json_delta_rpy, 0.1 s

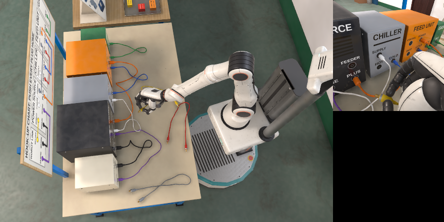R 555 -224 142, 45 21 -87, 42 -91 0, 0, tips 23 51 155, 26 80 158, 9 64 89, -14 61 79, -31 59 72. Base. Camera 666 408 1683, -15 -35 -93, -94 33 3

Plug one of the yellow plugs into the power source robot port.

{"arm": {"position": {"x": 5.7, "y": 4.9, "z": 1.3}, "rotation": {"roll": 0.0, "pitch": 0.0, "yaw": -1.6}}}
